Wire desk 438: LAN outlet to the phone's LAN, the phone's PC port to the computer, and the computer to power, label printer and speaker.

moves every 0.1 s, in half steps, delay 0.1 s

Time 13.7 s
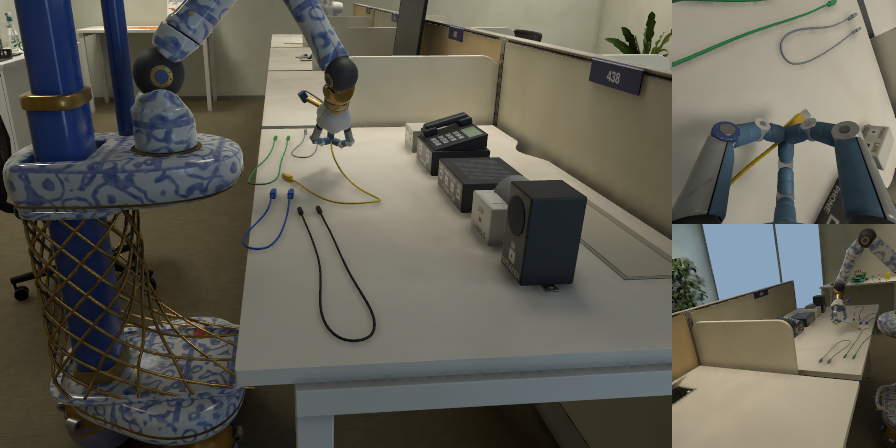C522 R498591623490576564588476542002t500494632i507505630m491508632e456480601

R525496541504536507500t500508495i493495495m509492493
R525498541506534506500t500509493i492494493m510491491
R525498541506534505500t500508494i493495494m509492492
R525498541506534505500t500510493i492494493m511491491
R525500542506536505500i491493493m512491490
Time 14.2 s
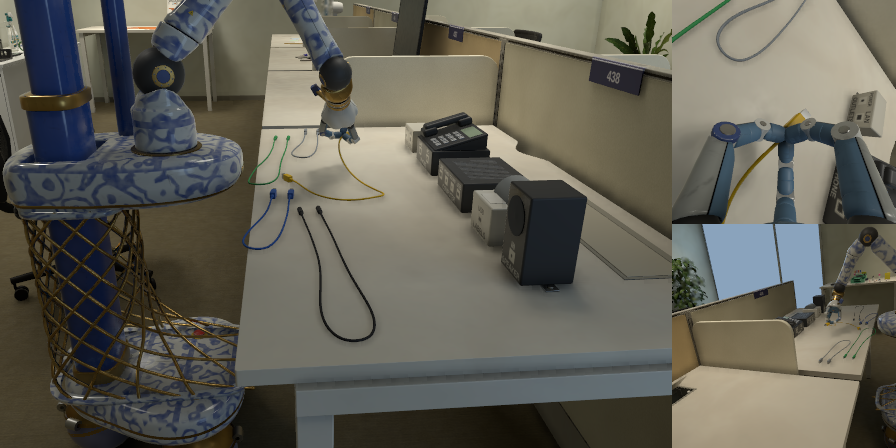C522 R504590634506573568597481513001t500494632i507505630m491508632e454479604

R527502542506536505500
R525502542506534505500t500511492i491493492
R525504542505534503500i490493492m512490490
R528506544505536503500
R528508544507536504500
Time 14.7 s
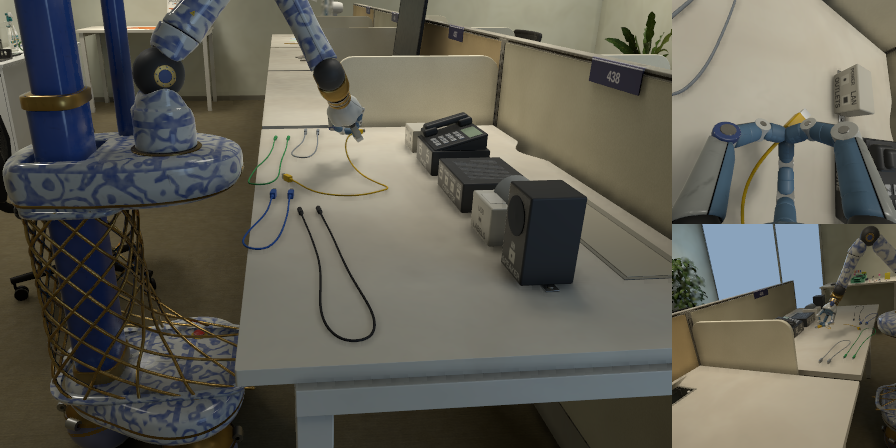C522 R513591647526571566596486476001t500494633i506505631m491508632e452479609

R528510544507534502500
R527512546507534502500
R527514546507536502500
R528516544505536503500
R530516545507534502500
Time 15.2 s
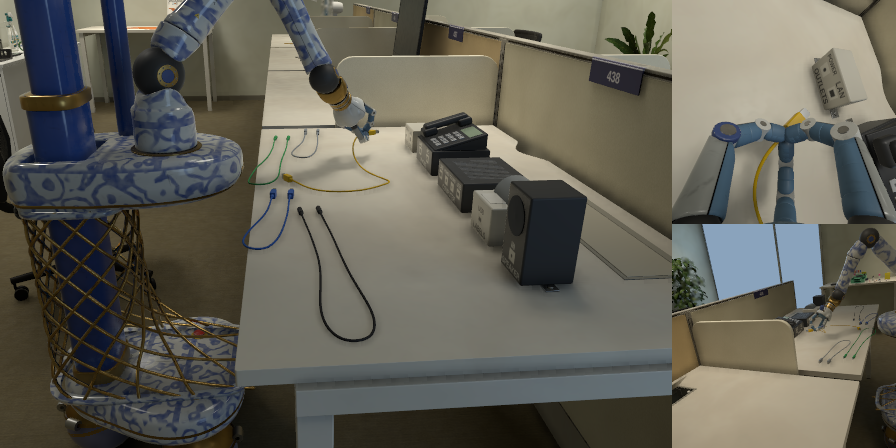C522 R521594659545568558583492445001t500494633i506505631m491508633e451482617

R534514542507532502500
R536514535506530500500
R535516527506524498500
R536514521504520499500
R535514512502516499500e498530536
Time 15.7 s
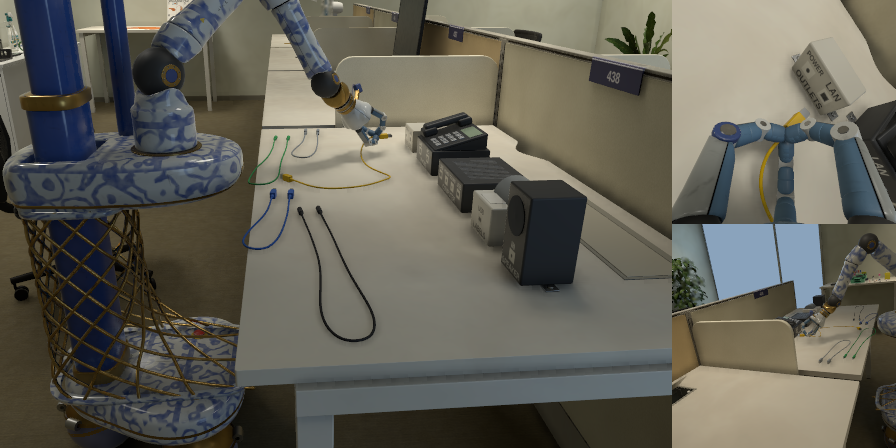C522 R530598669558566548564498424001t500494633i506505631m491508633e450489629

R532512509502512499500e498530534
R520506504e498520521
Rt500510493i492494493m510491491e498508507
R500500500t500508495i494495495m509492493
hold
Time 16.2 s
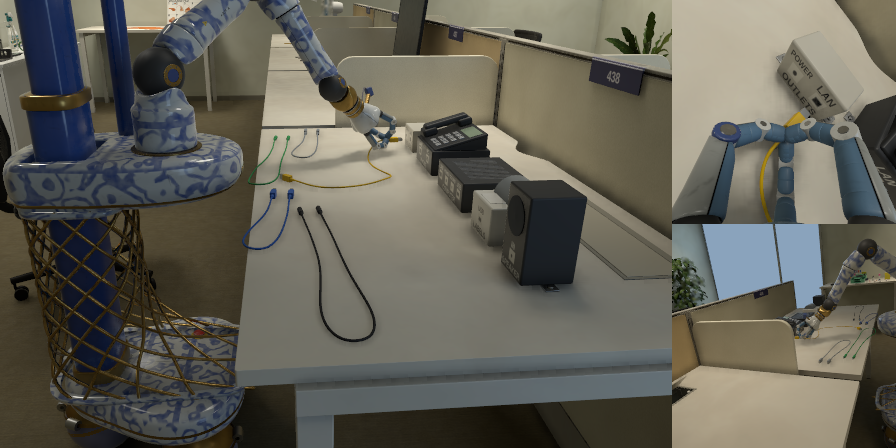C522 R537601671562565543557500418001t500494633i506505631m491508633e450495635

hold
R504498501500502500500t500509494
R507498502500504500500e495504510
R507498502500506500500m509492492e492506515
R509498503498506501500i493495494e492508515
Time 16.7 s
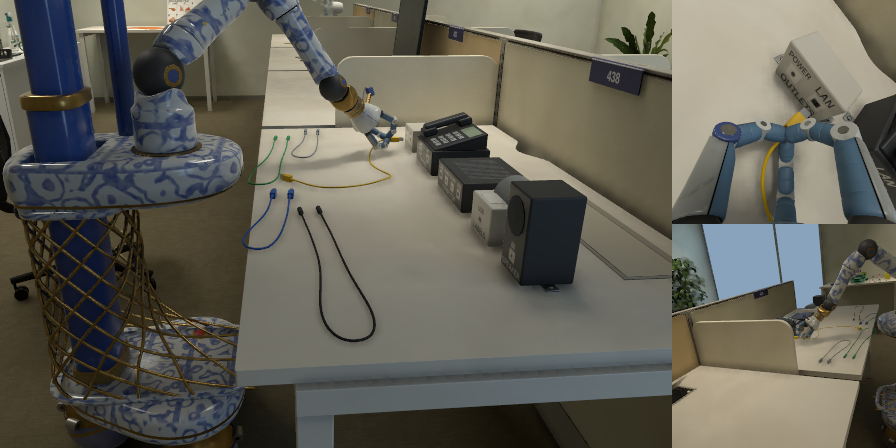C522 R538601671563565542556500417001t500494633i506505631m491508633e450495636

R509498503498506501500e491508513
R507498504500506500500e493506511
R509498503500506500500e495506510
R509498503498506501500e493508512
R507498504499504502500e493506511
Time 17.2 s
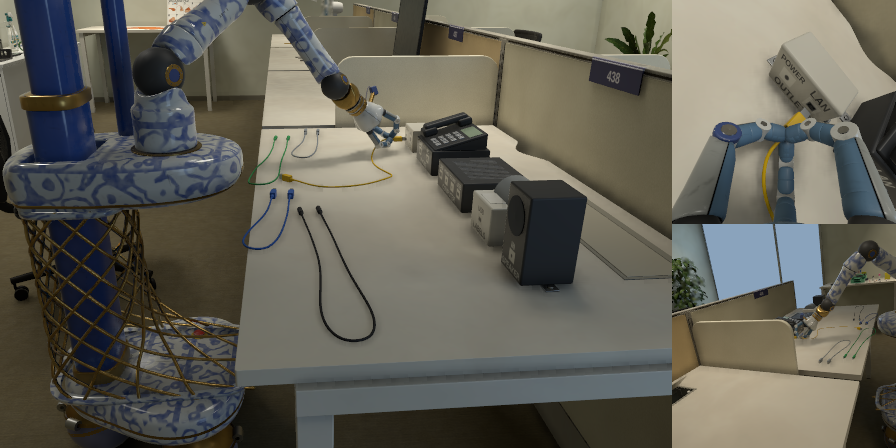C522 R540600672565566538551499414001t500495633i506505631m491508633e448497639

R507498504501504502500e495508510
R509500501e499508509
R508502500e502508506
R508504500e503508503
R508504500e506508500
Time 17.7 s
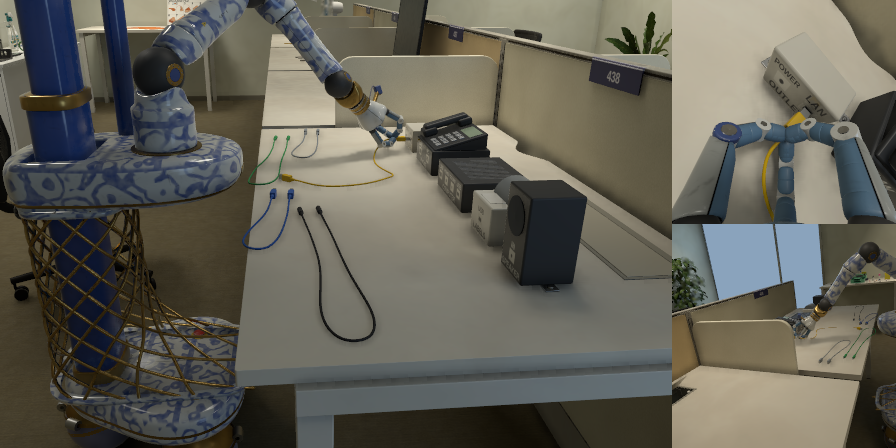C522 R542600673565567536549499413001t500495633i506505631m491508633e447499641

R508500500e508504498
R509498501e507502496
R509498501i493494494e505502496
Rt500510493i491494493m511491491e502502499
Rt500511492i490493492m512490489
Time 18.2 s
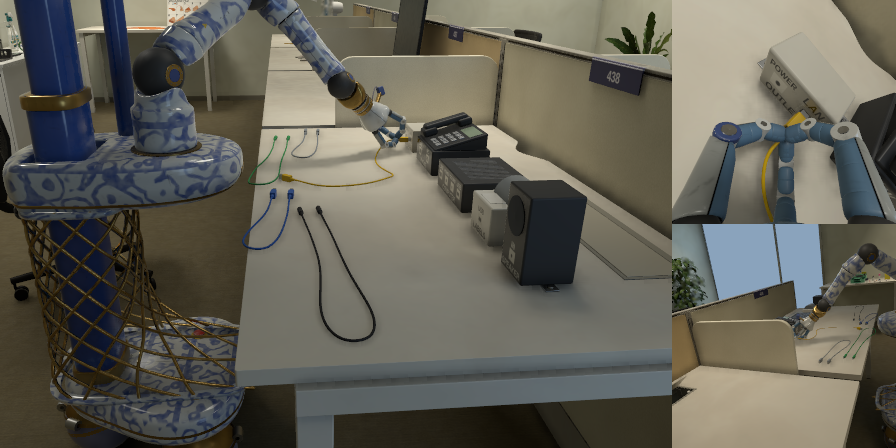C522 R545601673565567536549499413001t500495633i506505631m491508633e449500641

Rt500512491i490493491m513490488
Rt500514489i486491488m516488485
R508500500t500521480i478486475m524483472
R513500500t500526474i473483466m529480462
R517500501t500526473i473483465
R519500500
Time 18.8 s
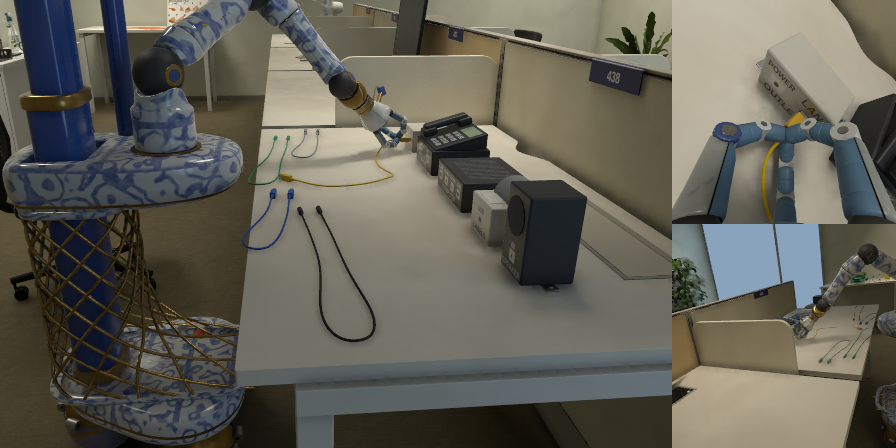C522 R545601673565567536549499413001t500495633i506505631m491508633e449501641

R520500502
R521500502
R521500502
hold
R515500502
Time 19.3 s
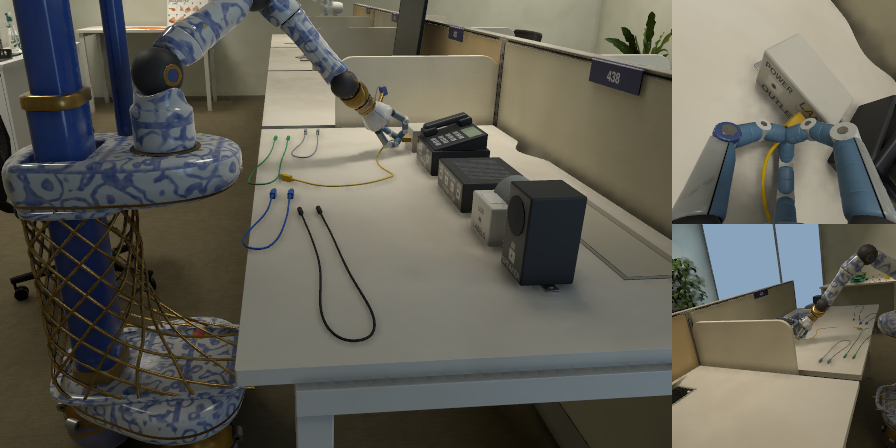C522 R546601673565567536549499413001t500495633i506505631m491508633e450501640

R509500501
R502500499
R498500499
hold
Rt500525475i474483468m528480464
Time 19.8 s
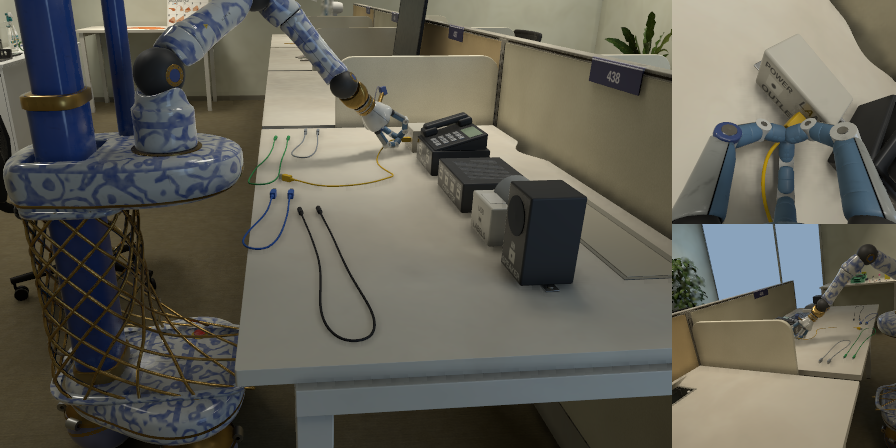C522 R546601673565567536549499413001t500495633i506505631m491508633e450501641

R499500498t500522479i477485473m526482470
Rt500520482i479486478m523483475
hold
Rt500513488i485489485m518486482
Rt500500495i497496495m506493493
R498500501t500490499i507502501m496499499
Rt500489499i508504501m494500499
Rt500490501m493501501
Rt500496501m494501501
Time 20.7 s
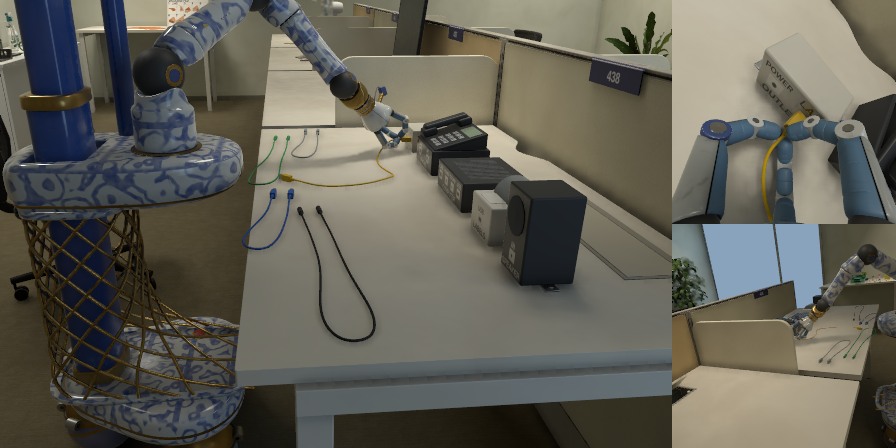C522 R546601673565567536549499413012t500485632i512507632m488507632e449501641

Rt500500501i501500501m498501501
Rt500501500
Rt500501500m501500500
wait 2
R486482496498494501500
R474464489496486501500i501501501e494454466
R466460477496478499500e499446454
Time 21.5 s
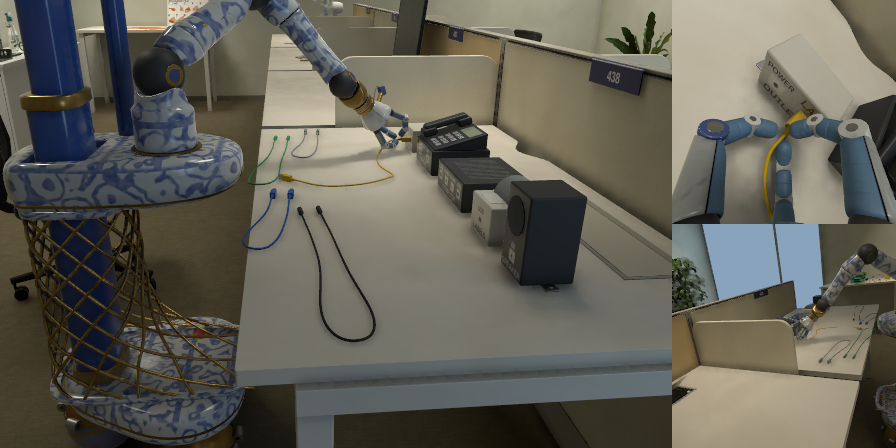C522 R545600673565567536549499413016t500484633i514508633m486508633e449499640

R465470467494472500500e501450449
R462478459494468500500
R462484451493464498500
R461488447493462498500
R459490448494462500500
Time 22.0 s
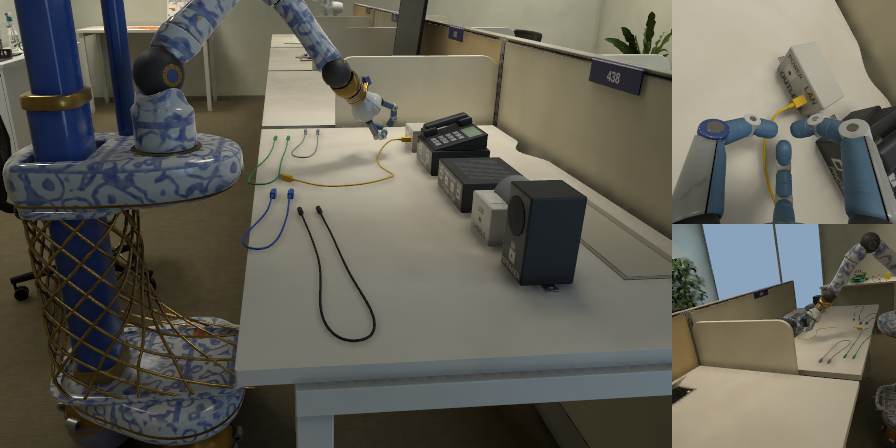C522 R534592664554569548571493430017t500484633i514508633m486508633e448487628

R459490448496462499500
R461490447495462497500
R461490447493462498500
R461490447493462498500
R461492447493462498500
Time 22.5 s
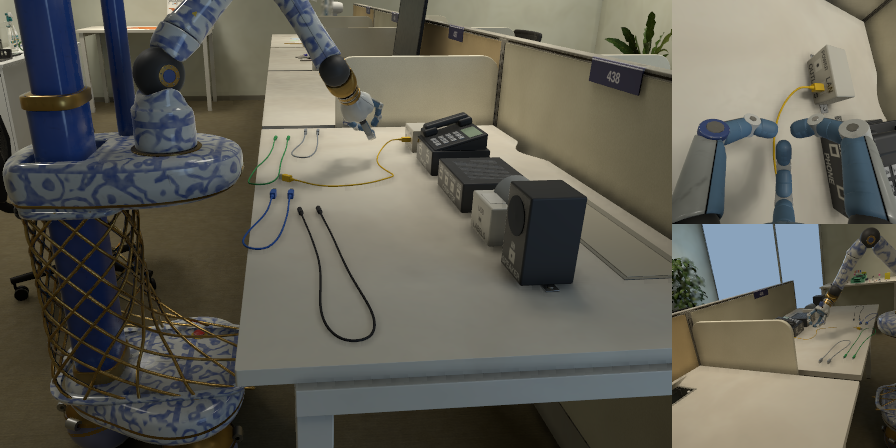C522 R523589650537571561591488460017t500484633i514508633m486508633e450481617

R461494449493462498500
R461494449491462499500
R461496449491462497500
R462496451491462497500
R464496450489462497500
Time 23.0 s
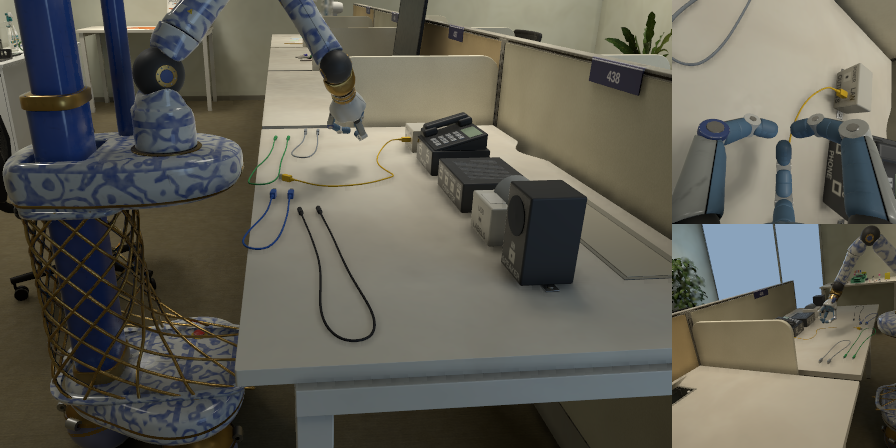C522 R511587636517574565598483494017t500484633i514508633m486508633e451478609

R464498450489462497500
R462500451487464498500e501498496
R463502453486464496500e498498499
R463502455486464496500
R465502452486464496500
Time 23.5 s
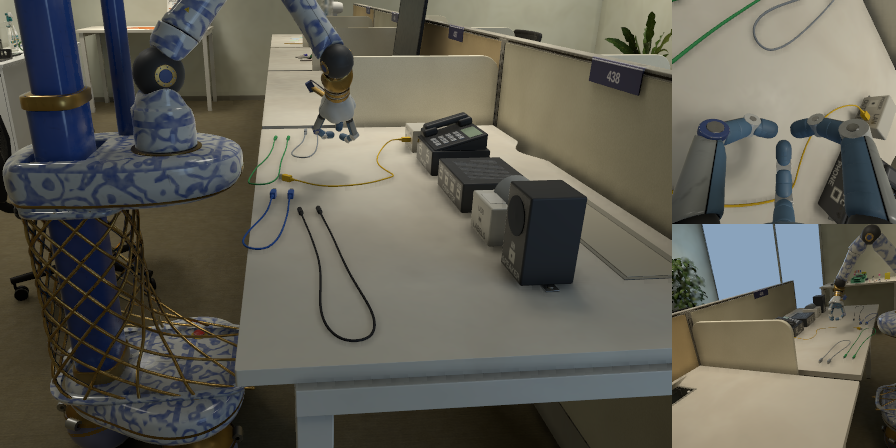C522 R501587623498581559593480530017t500484633i514508633m486508633e450477606

R465502454486464494500
R463504455486464494500
R463504455486464494500
R464504457485464492500
R464504457485466492500
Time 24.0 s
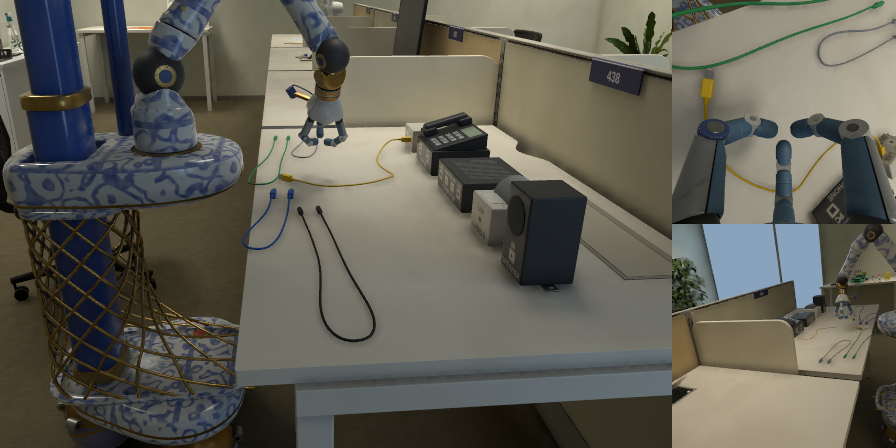C522 R490588610486588545577481561017t500484633i514508633m486508633e448474604

R464506457487466491500
R464510459487464491500e484492501
R464518465487464491500e489496505
R467526474489466491500
R474536485492474494500
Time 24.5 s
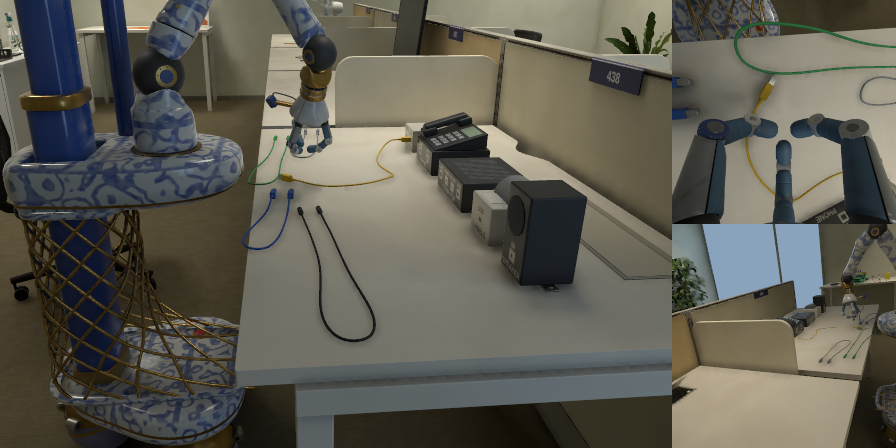C522 R480591598482594529550483585017t500484633i514508633m486508633e443471603

R482540497494480495500
R492526500
hold
hold
hold
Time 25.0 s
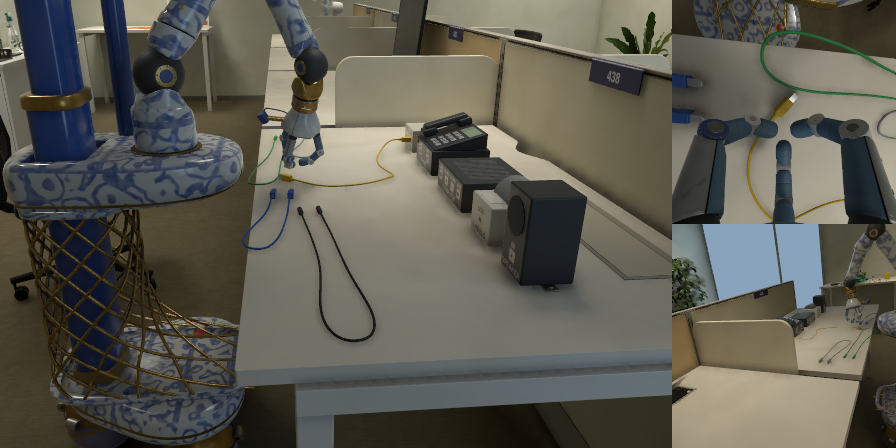C522 R476598596481596522536485592017t500484633i514508633m486508633e445473604

R495508506494508495500t500502500i498499500m502499500
R492516509488516489500t500503498i496497497m504498497
R493518511486520488500t500502500i498499500m502499500
R492516509486520488500
R492516509486520488500i501500501
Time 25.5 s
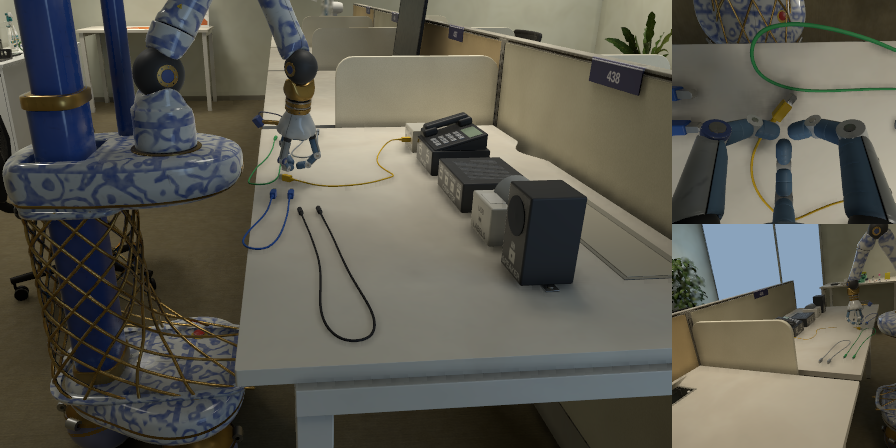C522 R475602598491598516546490588011t500486632i512507632m488507632e442472606

R492518509486520490500
R494516506489516493500
R496512501494510495500
R496508495498506499500
R496504493
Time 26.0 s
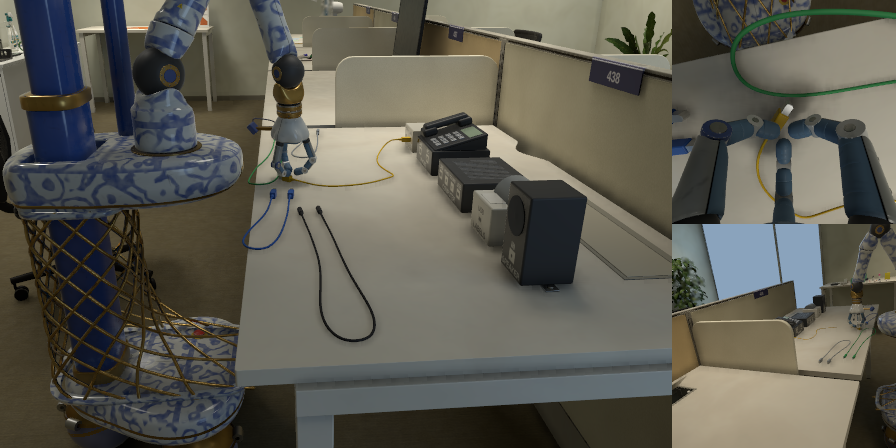C522 R474606599500600508557494582011t500487632i512507633m488507633e439471609

R495502489t500498501
R492500486t500497502
R489500485502494501500
R491502484505486503500t500494502i502502500m498502500e509500487
R495504485508478506500t500494502i503502500e521508487
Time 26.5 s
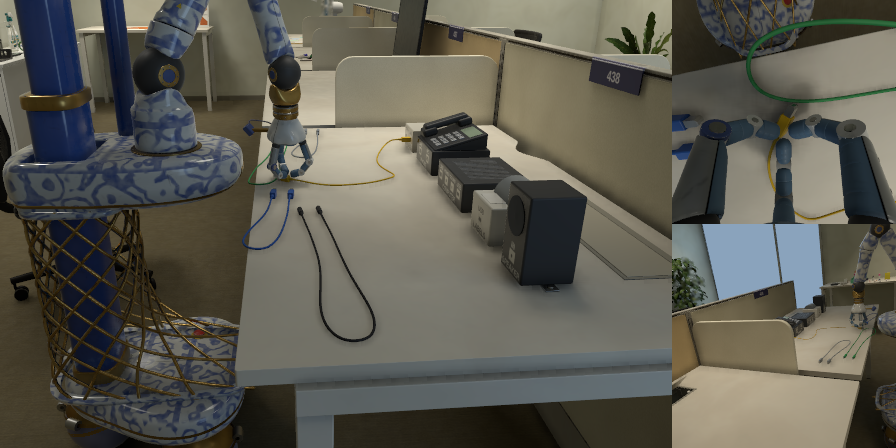C522 R472606595499600508555493583013t500485632i512507633m488507633e440471607

R500504487512472511500t500497501e531512486
R501504491515468514500t500500499e537518491
R503506495515468514500t500502499m499500500
R504506499515468516500
R504504501518470518500
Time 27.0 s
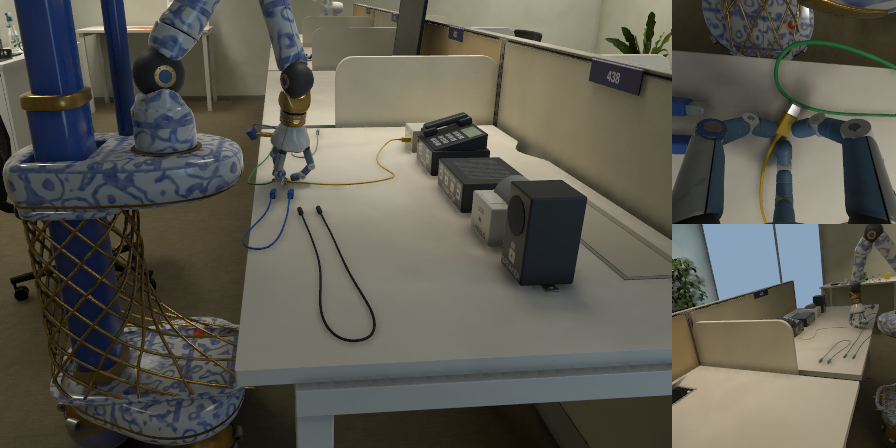C522 R471607593484597518531488594019t500482633i515509633m486509633e448475604

R503504503518472519500i500499500
R503504503517472522500i499499500
R503504503517476522500
R501504502517480522500
R501504502511488515500
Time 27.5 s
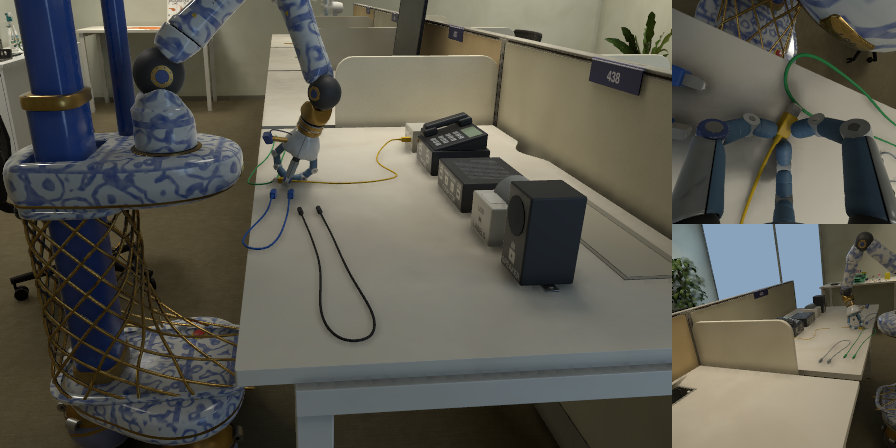C522 R471608594460588526510476597018t500483633i515508632m485508633e460483602

hold
hold
Rt500502500i498499500m502499500
Rt500505500i496498500m504497500
R500504500i500499500
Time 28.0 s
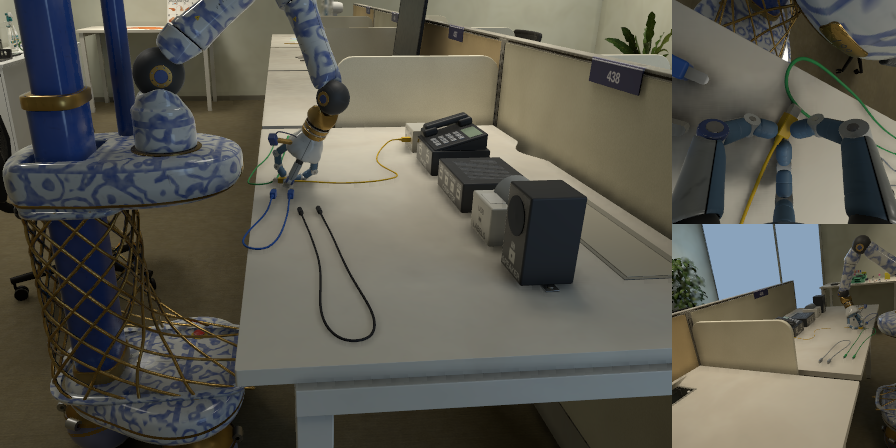C522 R471608594454585527508474596016t500484633i514508633m486508633e463487602

Rt500500499i499499500m501500500
Rt500504497i494496497m505497496
Rm505496496
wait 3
R502506499
hold
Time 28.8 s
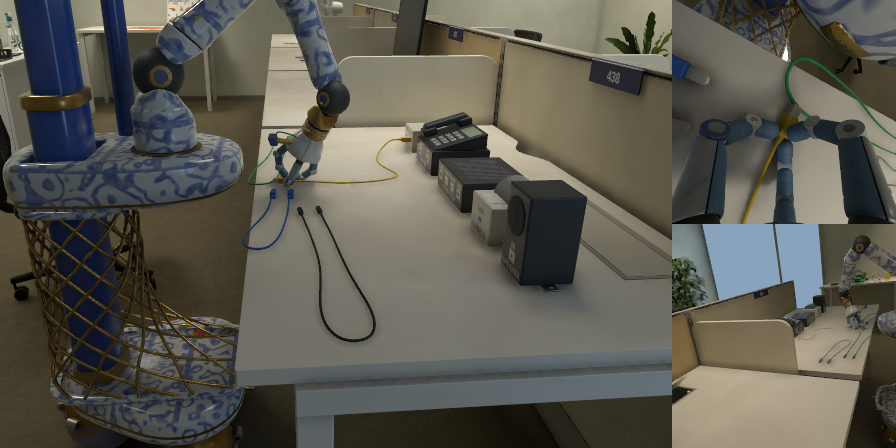C522 R471608594454585527508473596011t500485632i510506630m489508632e464487602

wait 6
R504498499
R506490498
R509482495
R510476493t500503499i498499499m504497498
R508470493502500501500t500503499i497498498m503498498
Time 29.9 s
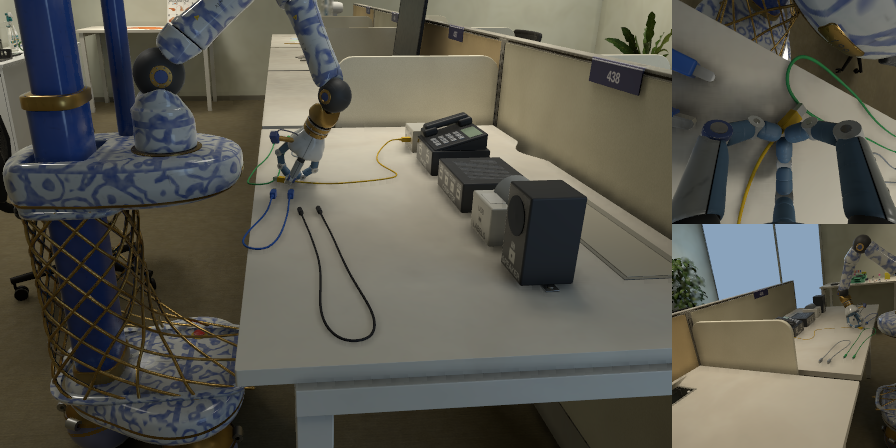C522 R473606593455585527508474596004t500488631i508505630m492505630e463486601

R503462497504500505500t500499502i501501503m499501503e490488501
R500466500502500508500t500502502i499499503m501500503
R500482500501500504500t500503502i498499503m502499503
Rt500504501i496498501m503498501
R500500500t500505500i496498500m504498500
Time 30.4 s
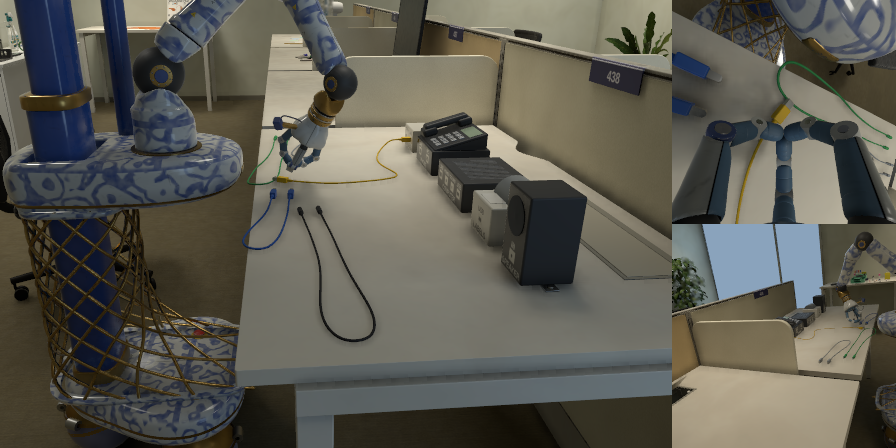C522 R474598592452583529509472596001t500491632i508504633m493504633e460483601

R500500500t500502498i497498497m503498497
R506496498499494498500t500500498i498499497m502499497
R511490497499486498500t500496499i502501498m497501498
R516488497499480498500t500493500i506504499m494504499
R520488498499478496500t500493500i507504500m493504500
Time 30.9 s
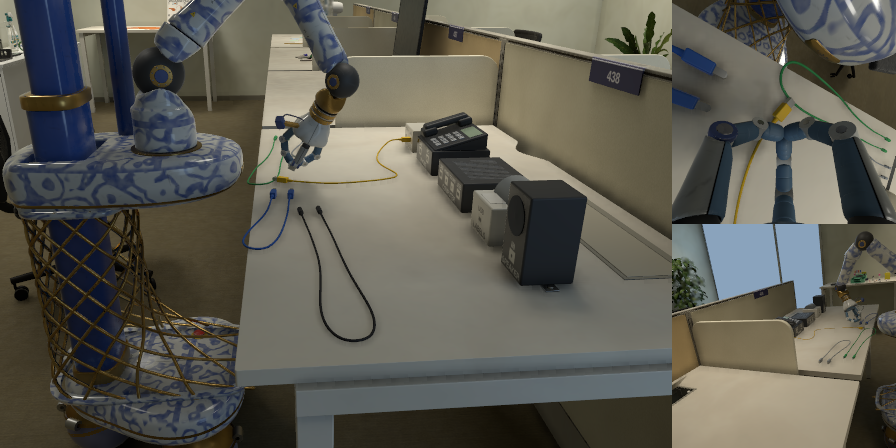C522 R475597592451583526504472596001t500491633i507504633m493504633e460483601

R516492497499480496500
R508498500499484498500
R504500499499490498500
hold
hold
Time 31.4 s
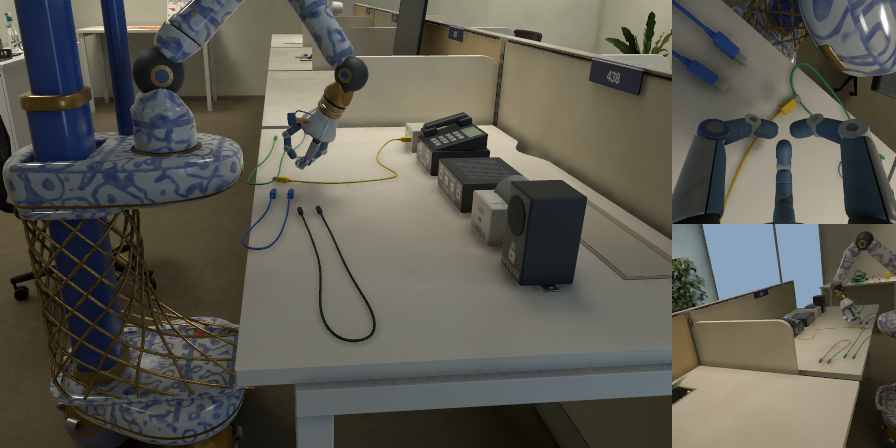C522 R478596591450585517488473596016t500484633i514508633m486508633e460483603

hold
R485516507
R472532511
R469536509
R473532508
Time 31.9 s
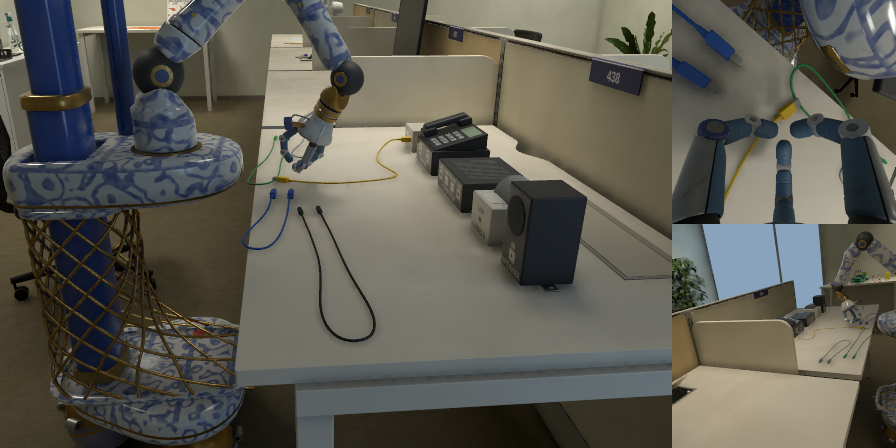C522 R475599592450585517488473596016t500484633i514508633m486508633e460483603

R481530506e510514512
R489526503
R496522501
R498520499
hold
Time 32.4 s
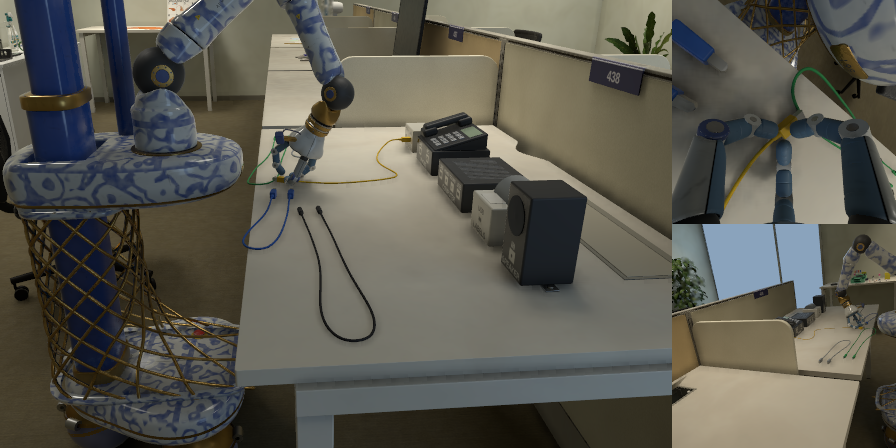C522 R471607594450585517488473596016t500484633i514508633m486508633e463487605

R500504500
Rt500505500
hold
R501504502t500505500
Rt500501499i498499499m502498499
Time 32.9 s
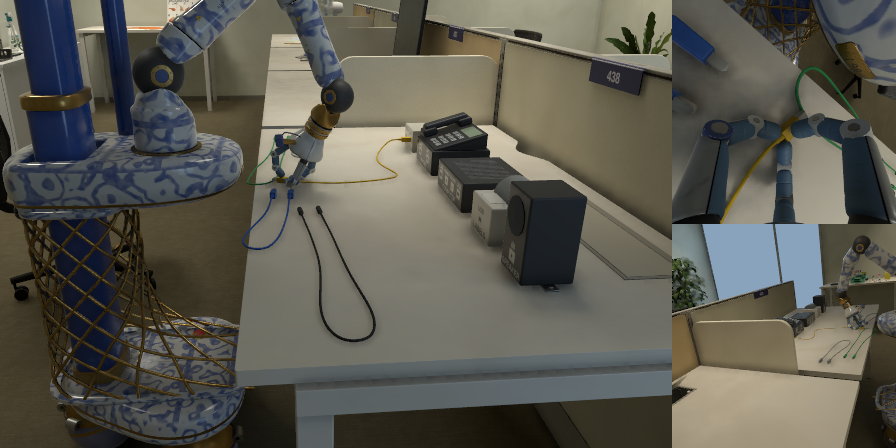C522 R471608593450585517488473596014t500488632i515509632m486509632e463487605

R501504502t500502498i495497497m504497497
R500504500
hold
R500504500i497498499
hold
R502504499i499500501m503497498
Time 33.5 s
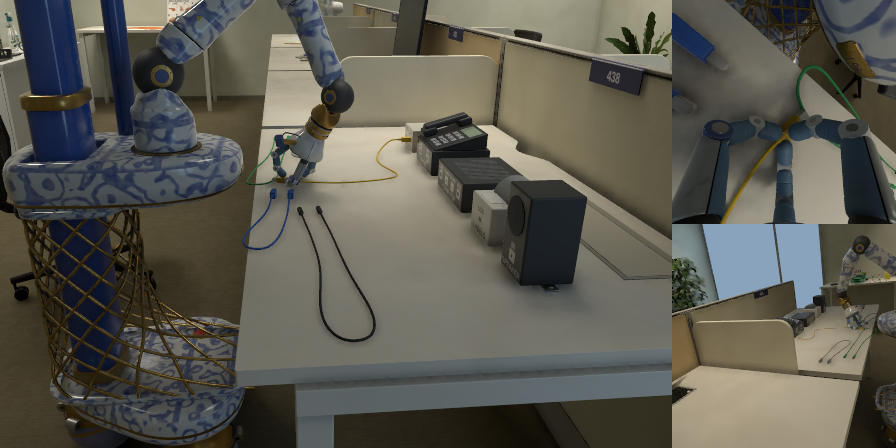C522 R471608594450585517488473596011t500488631i512507630m488508631e463488605

hold
hold
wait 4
R502500499
R504492499
R508484498i497499500
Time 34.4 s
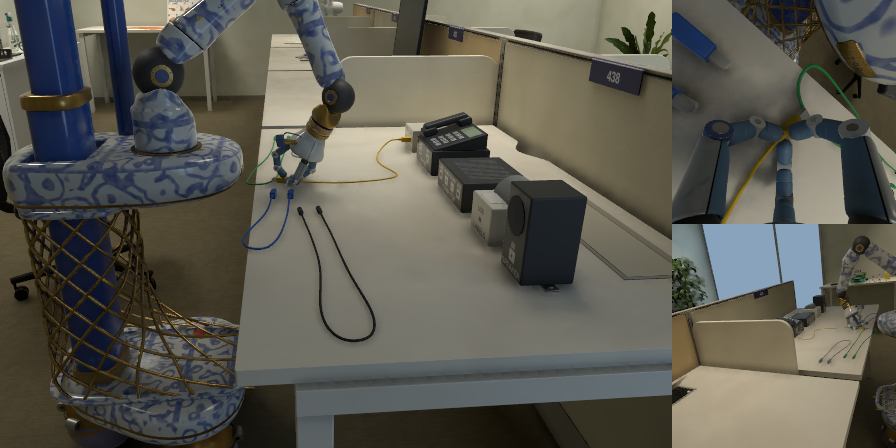C522 R471608593450585517488473596009t500489631i513507631m489507631e464488605

R513478494t500502500i497498499m503498499
R511474495501500502500t500503499i496498498m503498499
R506468498502500506500i497498498m504498498
R502458499502500508500t500504498i496498498m505497497
R502450499503500510500i498499499m504497498
